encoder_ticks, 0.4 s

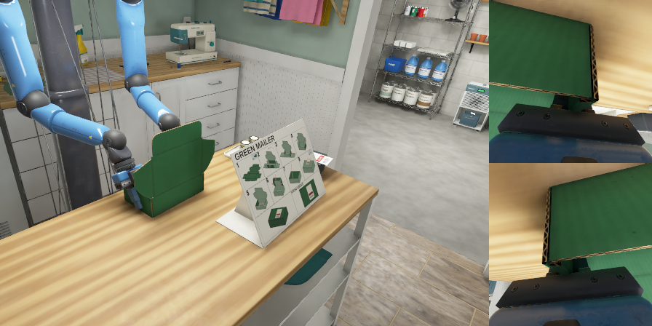R joints -23 1 84 -13 -54 25, 529 -71 28, 54 3 -84, -5 100 0, 13. L joints -12 -4 90 -10 -54 19, 516 154 27, 54 3 -84, -6 100 0, 13. Torso joints 818. Base. Camera 1361 -560 711, -56 67 -48, 74 67 8
1788,2058,3005,1899,1431,2328,13,1909,1999,3069,1932,1432,2266,13,818,0,0,2048

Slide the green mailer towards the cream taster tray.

1787,2057,3011,1903,1428,2324,30,1909,1999,3073,1931,1428,2269,30,818,0,0,2048
